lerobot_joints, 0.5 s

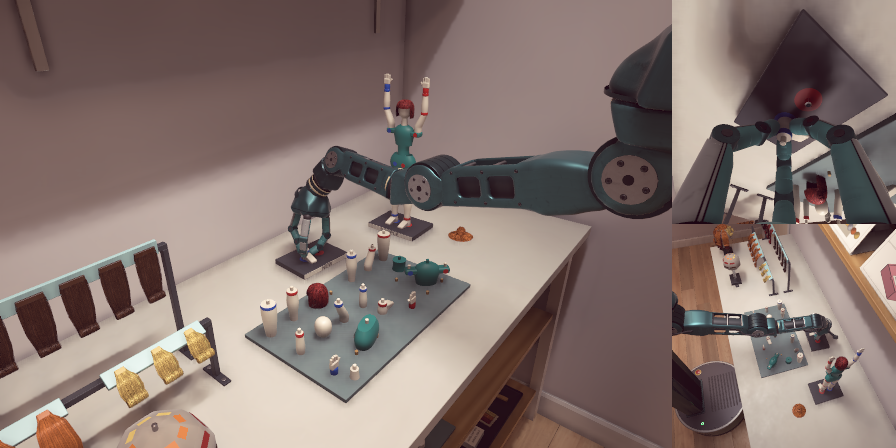R joints 7 66 27 23 -56 168, 731 -8 40, -2 27 -96, -100 -7 0, 14, tips 0 -14 151, 14 8 151, -13 8 151. Torso joints 517. Base. Camera -10 674 596, 61 -66 -44, -74 -67 -2
{"j1.pos": 7.3, "j2.pos": 66.1, "j3.pos": 26.6, "j4.pos": 23.0, "j5.pos": -56.3, "j6.pos": 168.1, "grip.pos": 9, "thumb_x.pos": 0.0, "thumb_y.pos": -14.3, "thumb_z.pos": 150.6, "index_x.pos": 14.0, "index_y.pos": 8.1, "index_z.pos": 151.3, "middle_x.pos": -13.1, "middle_y.pos": 7.6, "middle_z.pos": 151.2, "t1.pos": 517.2, "forward.pos": 0.0, "left.pos": 0.0, "turn_left.pos": 0.0}

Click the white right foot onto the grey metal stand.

{"j1.pos": 7.2, "j2.pos": 70.5, "j3.pos": 13.5, "j4.pos": 25.6, "j5.pos": -48.4, "j6.pos": 163.8, "grip.pos": 0, "thumb_x.pos": 1.0, "thumb_y.pos": -1.8, "thumb_z.pos": 144.1, "index_x.pos": -13.0, "index_y.pos": -5.9, "index_z.pos": 132.2, "middle_x.pos": 13.8, "middle_y.pos": 1.6, "middle_z.pos": 135.2, "t1.pos": 517.2, "forward.pos": 0.0, "left.pos": 0.0, "turn_left.pos": 0.0}
